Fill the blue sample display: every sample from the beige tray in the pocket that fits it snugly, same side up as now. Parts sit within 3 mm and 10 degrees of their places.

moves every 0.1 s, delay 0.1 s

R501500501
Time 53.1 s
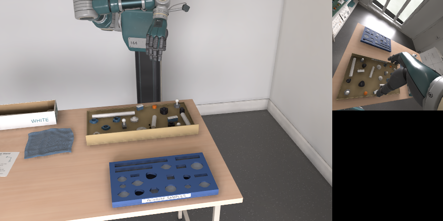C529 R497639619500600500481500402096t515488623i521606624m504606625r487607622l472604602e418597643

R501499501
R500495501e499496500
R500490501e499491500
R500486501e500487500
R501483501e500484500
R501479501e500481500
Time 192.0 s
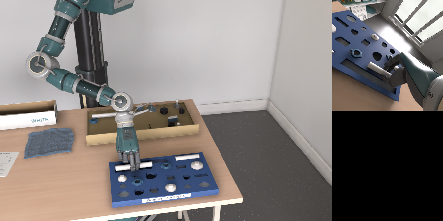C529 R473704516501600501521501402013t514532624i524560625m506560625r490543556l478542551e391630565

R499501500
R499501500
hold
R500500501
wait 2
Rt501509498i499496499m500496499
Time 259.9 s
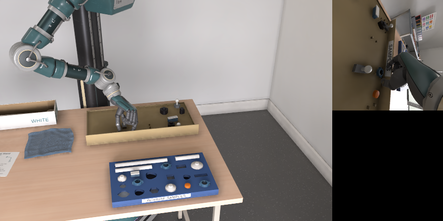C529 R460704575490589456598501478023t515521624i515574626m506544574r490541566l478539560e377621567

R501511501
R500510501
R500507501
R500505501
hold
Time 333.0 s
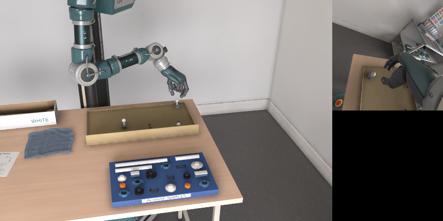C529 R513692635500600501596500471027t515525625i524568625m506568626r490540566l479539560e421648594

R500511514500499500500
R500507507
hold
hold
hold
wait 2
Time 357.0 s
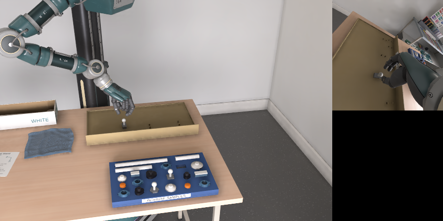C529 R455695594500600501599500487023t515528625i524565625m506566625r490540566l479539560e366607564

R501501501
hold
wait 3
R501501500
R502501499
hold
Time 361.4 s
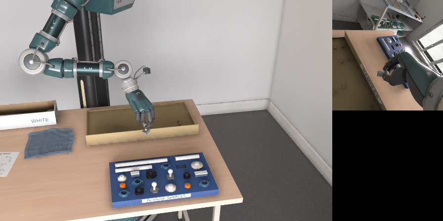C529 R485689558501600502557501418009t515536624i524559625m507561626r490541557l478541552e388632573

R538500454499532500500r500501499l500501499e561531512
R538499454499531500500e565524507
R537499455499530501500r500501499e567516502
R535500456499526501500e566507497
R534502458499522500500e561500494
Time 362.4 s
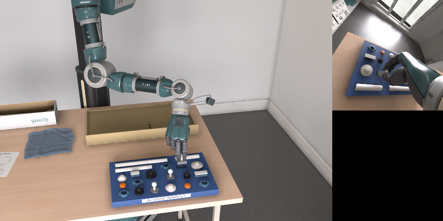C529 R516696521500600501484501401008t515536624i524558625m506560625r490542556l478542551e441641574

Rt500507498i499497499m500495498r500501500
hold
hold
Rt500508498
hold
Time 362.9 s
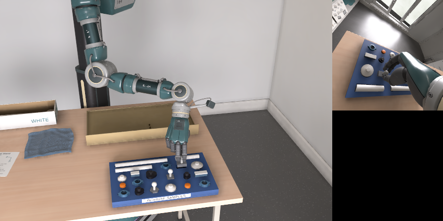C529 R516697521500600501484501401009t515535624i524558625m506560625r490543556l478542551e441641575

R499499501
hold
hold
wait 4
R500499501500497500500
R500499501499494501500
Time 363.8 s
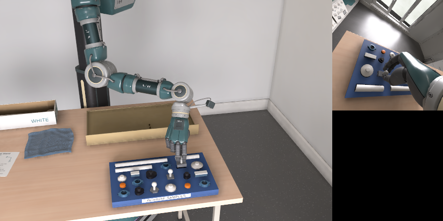C529 R516697521500600501485501401009t515535625i524558625m506560625r490543556l478542551e440641574

hold
R499500501500498500500
R499501501
R498501500
R498501500
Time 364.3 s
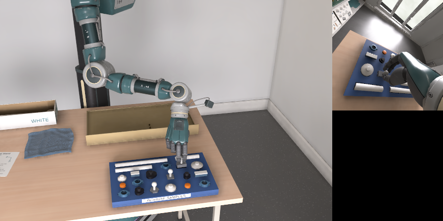C529 R515697521500600500490500401009t515535625i524558625m506560625r490543556l478542551e439641574

R499502501
R499503501
R500504501
R500503501
R500502502
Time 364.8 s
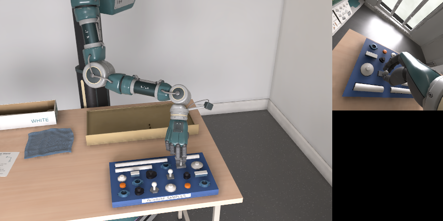C529 R515699520500600500490500401009t515535625i524558625m506560625r490543556l478542551e439642574

R500501502
hold
hold
Rt500506498i499497499m500497498
Rt500502500i500499500m500499500
Rt500499500i500501500m500501500
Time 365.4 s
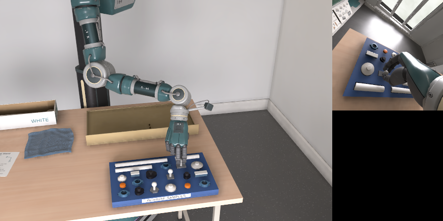C529 R515700520500600500490500401009t515535625i524558625m506560625r490543556l478542551e439642574

Rt500499500i500501500m500501500
Rt500498500i500502500m500502500
Rt500498500i500503500m500503500
Rt500497500i500504500m500504500
Rt500497500m500502500r500499502l501498502
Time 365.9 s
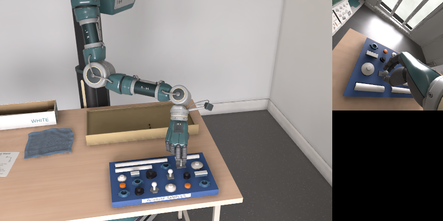C529 R515700520500600500490500401015t515532625i524561625m506564625r490543556l478542551e439642574

Rm501500500r500498506l500499503
Rr500499505l501498506
Rr500499503l500500504
Rr500500502l500500502
Rr500500502l500500502
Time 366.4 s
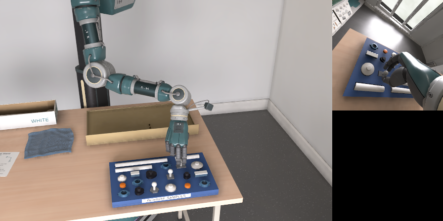C529 R515700520500600500490500401019t515530625i524564625m507564625r490541562l478540557e439642574

Rr500500502
Rr500500502
R500497501t500498500i500502500m500502500r500500502l500500501
R499483501t500492500i500508500m500507500
R499467503500499500500t500487500i500513500m500512500r500499501
R498455511500495500500t500484500i500516500m500516500r500499501l501499501
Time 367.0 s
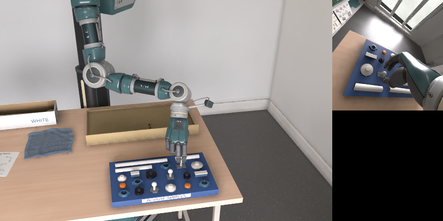C529 R515693521500600500490500400033t515523625i524571625m507571625r490541565l478540559e438642574

R496452522500490500500t500483500i500517500m500517500e483500494
R494463539500486500500t500482500i500517500m500518500e477502500
R491479553500483501500t500482500i500517500m500518500e473505509
R490491560500482501500t500482498i499514500m500518500e471506514
R490497561500482500500t501487498i499510500m500513500e471505514
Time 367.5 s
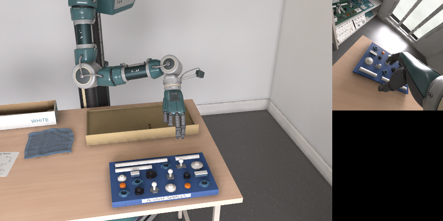C529 R511677542500600500516500401089t515495625i524599626m507599626r490540566l479539560e425643576

R491500560500482500500i500507498e474503513
R491501557501484500500e477502513
R492501551501487500500t500499500e483502512
R493501543500491500500e488502511
R495500532500494500500
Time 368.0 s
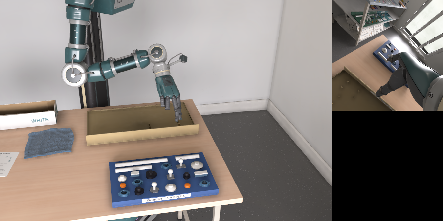C529 R506677570500600499541499409096t515488623i524602626m507606626r490540566l479539560e415645583

R496500523501496500500
R498500512
hold
R500500501
hold
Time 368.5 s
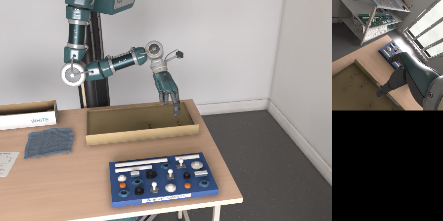C529 R505677575500600500544500410096t515488623i524602626m507606626r490540566l479539560e413645585

hold
hold
hold
hold
hold
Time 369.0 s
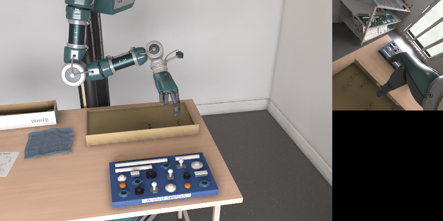C529 R505677575500600500544500410096t515488623i524602626m507606626r490540566l479539560e413645585

done
